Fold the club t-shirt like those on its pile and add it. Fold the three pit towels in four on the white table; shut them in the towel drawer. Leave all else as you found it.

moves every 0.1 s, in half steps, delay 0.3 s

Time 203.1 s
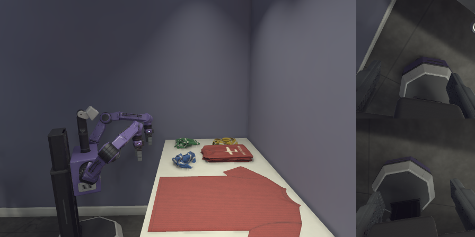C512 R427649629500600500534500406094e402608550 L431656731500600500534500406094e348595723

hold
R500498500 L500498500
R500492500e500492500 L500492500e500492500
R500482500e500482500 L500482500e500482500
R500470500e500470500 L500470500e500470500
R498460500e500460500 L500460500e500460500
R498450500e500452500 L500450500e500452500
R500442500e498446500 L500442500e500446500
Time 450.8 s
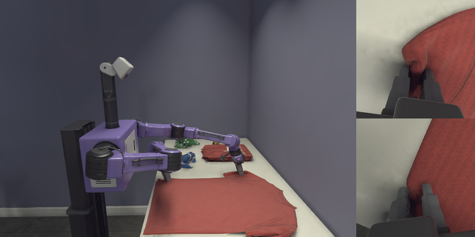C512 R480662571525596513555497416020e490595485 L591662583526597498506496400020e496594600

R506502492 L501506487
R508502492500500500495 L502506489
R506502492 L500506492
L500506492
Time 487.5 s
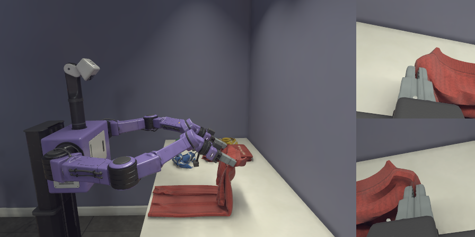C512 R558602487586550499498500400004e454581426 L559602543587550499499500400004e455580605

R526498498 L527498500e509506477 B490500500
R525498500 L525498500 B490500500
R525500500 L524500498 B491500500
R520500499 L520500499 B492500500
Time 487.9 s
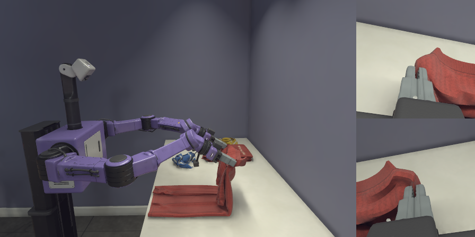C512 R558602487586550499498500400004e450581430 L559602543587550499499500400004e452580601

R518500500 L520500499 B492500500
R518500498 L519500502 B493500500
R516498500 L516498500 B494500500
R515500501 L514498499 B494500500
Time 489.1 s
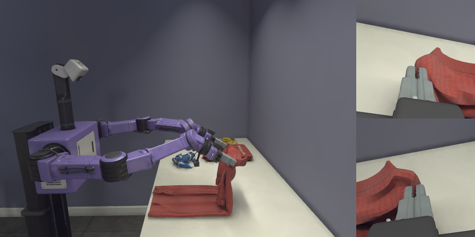C512 R559602487586550499499500400004e444581438 L560602542587550499499500400004e446580594

hold
hold
hold
hold
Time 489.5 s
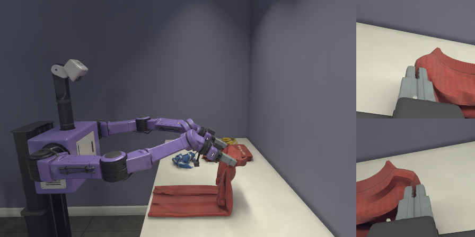C512 R559602487586550499499500400004e444581438 L560602543587550499499500400004e445580594

hold
R480498501500500498500 L480498501500500498500
R459496500499500496500 L457496502
R428494501499500494500 L429492503501500496500
R410496501501500494500e477504427 L410494503501502494500e476502572
R404518502e476514432 L404518502e474514570
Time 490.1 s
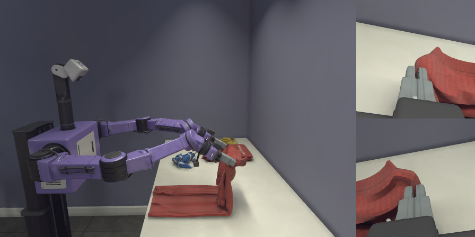C512 R558602487587550499499500400004e443581437 L559602543587550499499500400004e445580594

R408544501500502500500e475524440 L408544501500500500500
R414564502 L412564502
R416574501499500504500 L416574501501500504500
R416576501 L416574501501500504500
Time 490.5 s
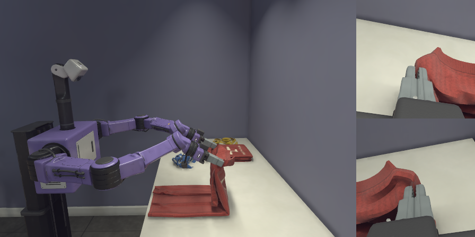C512 R545602487588547499499500400004e440581426 L546602543588547498498500400004e441580606

R414574502501500504500 L414576502
R414576502e480532470 L414574502499500504500
R414576502501502504500e479538470 L414576502
R414574502499500504500 L414574502499500504500
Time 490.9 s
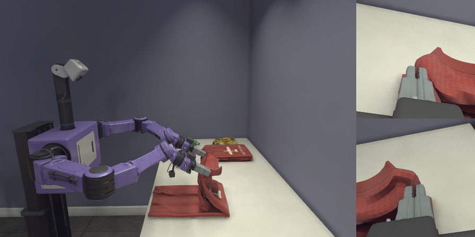C512 R529614487588548499499500400004e436585418 L530615543588548498498500400004e437584614

R414572502499500504500 L414572502501498504500e479534524
R412570502499500506500 L412570502501498506500
R412570502 L412570502501500506500
R412570500499500506500 L412570502501500506500
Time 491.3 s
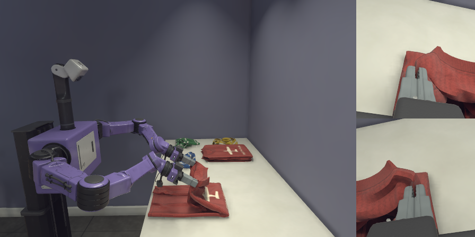C512 R515627488587550499498500400004e433591413 L516627544587550498498500400004e433589620

R412570500 L412570502
R410568501500500502500 L412566500
R412564500499502496500e482546492 L410564501499500496500
R412560500499502488500e478556495 L410562503499500488500
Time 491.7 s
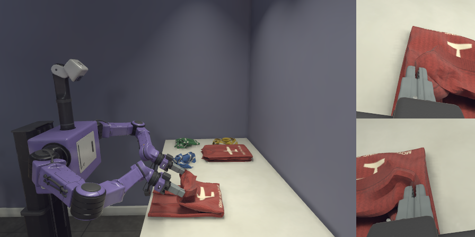C512 R500639488585552499499500400004e430596410 L501639544585552498498500400004e430594623

R414556502499500480500 L414556502499500480500
R431542502500500473500 L432542500500500473500
R453528503499500469500e494534510 L452528499499500469500e505524485
R470518503500500467500e509516519 L471518499498500467500e535484467
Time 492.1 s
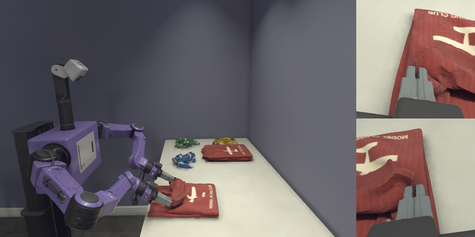C512 R486649488587549498498500400004e426603408 L487649544587549498498500400004e426600625

R480516503500500467500e528492530 L480514501498500467500e554462452
R485512499500500473500e532482531 L488510501500500473500e550466453
R489506498499500480500e529482528 L490506502501500479500e534480463
R494504499 Le518492479
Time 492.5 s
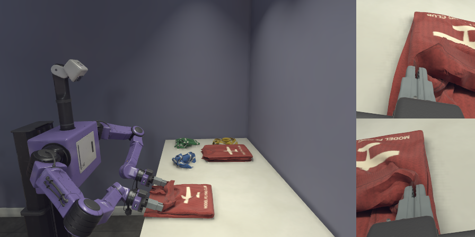C512 R477654488594533498498500400004e425609409 L478654544594534498498500400004e426605624

hold
hold
hold
hold
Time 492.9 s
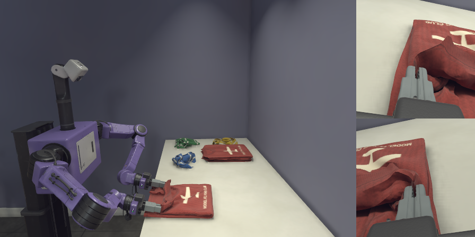C512 R476655488598522499498500400004e429607414 L477656544597523498498500400004e433600617

hold
R500502500499500502510 L500502500500500500510
R500504500499500502516 L500502500500500500516
L500502498
R502502500500500502510 L500500498498498500510
hold
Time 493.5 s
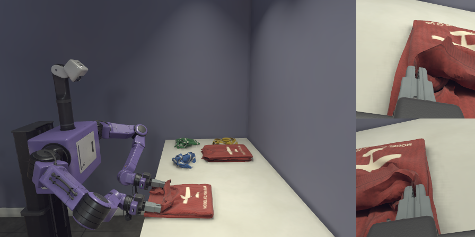C512 R476655488598522498498500400009e430607414 L477656544597522498498500400006e433600617

L502502500
R500502500
hold
L500500500
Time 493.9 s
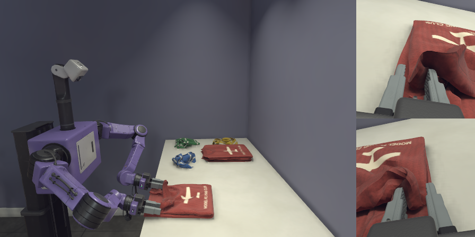C512 R476656488597523498498500400030e430607414 L477656544597522498498500400030e433601617

hold
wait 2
B493500500
B478500500
B463500500
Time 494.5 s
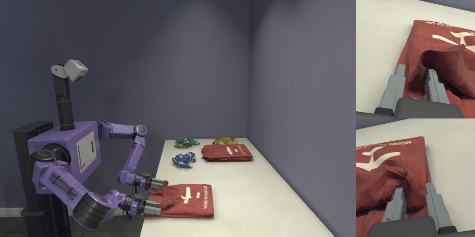C512 R476656488597523498498500400030e430607414 L477656544597523499499499400030e433601616

B455500500
R492494500 B457500500
B467500500
B484500500
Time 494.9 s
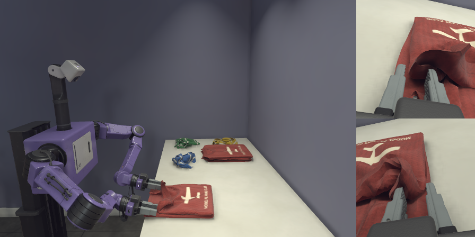C512 R471657488597524498498500400030e421607414 L472657544597523499499499400030e425601617

hold
hold
hold
hold
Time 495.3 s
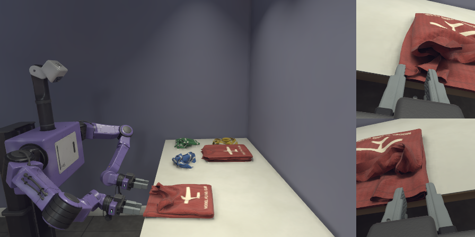C512 R452656489597523498498500400030e407607414 L453655545598522499499499400030e411601617

hold
hold
hold
hold
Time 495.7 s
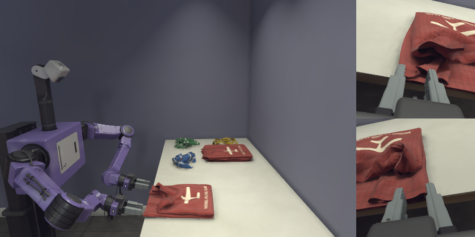C512 R454656489597523498498500400030e407607414 L455656545597523499499499400030e411601617

hold
R502500500500500508503 L502500500500500508503
R508500500500500516505 L508500500500500518505
R515496501501500529500 L515496501501500529500
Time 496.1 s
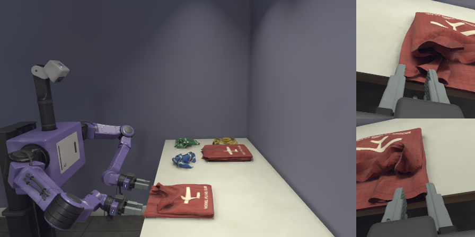C512 R454656489597523498498500400030e407607414 L455656545597523499499499400030e411601617

R518490500501500537503 L516492500501500539503
R518482500500500543500 L518484500502500543500
R518478500501500547503 L520478499501502547503
R520472499501500547500 L520472499501502547500
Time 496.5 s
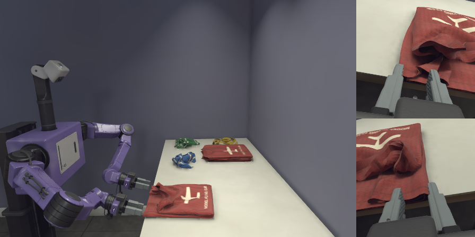C512 R455656489595531498498500400035e408604414 L456656545595531499499499400035e411597618

R521466501501500547503 L520468499501502547503
R523458501501500547500 L520460499501500547500
R521450501503500547503 L522452499501500547503
R521440501503500547500 L522438499501500547500
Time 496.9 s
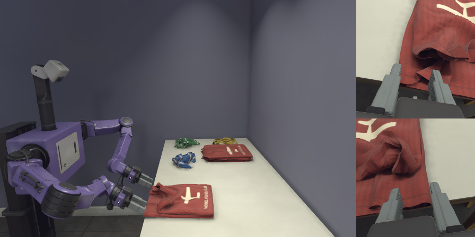C512 R458653488584554498498499400041e408594411 L459653545584554499498500400041e411586621

R522432499501502547503e500448502 L522430499501500547503e493456497
R520424499501500547500e504450509 L520422499501500547500e494444491
R519420502501500547500e506452515 L518420500499500548500e498446484
R517414502503500547500e509450522 L516414498499500548500e503448477
